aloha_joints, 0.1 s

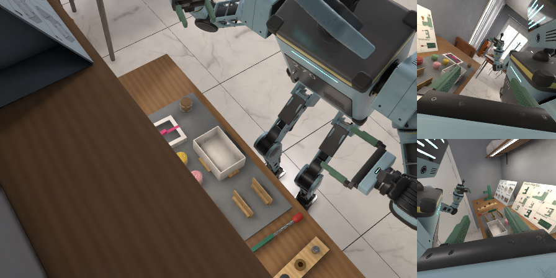R joints 27 47 55 132 -48 79 -25, 319 -330 353, 43 90 -8, 90 -43 5, 77. L joints 47 40 18 128 -50 82 -12, 354 220 310, -1 -100 -7, -94 -2 34, 110. Torso joints 379. Camera 1011 357 1232, -40 -36 -84, -70 71 3
[0.813, 0.694, 0.308, 2.231, -0.877, 1.425, -0.215, 1.00, 0.472, 0.820, 0.968, 2.307, -0.845, 1.382, -0.436, 0.70, 0.379]

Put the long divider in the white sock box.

[0.813, 0.694, 0.307, 2.230, -0.877, 1.425, -0.216, 1.00, 0.475, 0.864, 0.853, 2.337, -0.913, 1.335, -0.457, 0.34, 0.379]
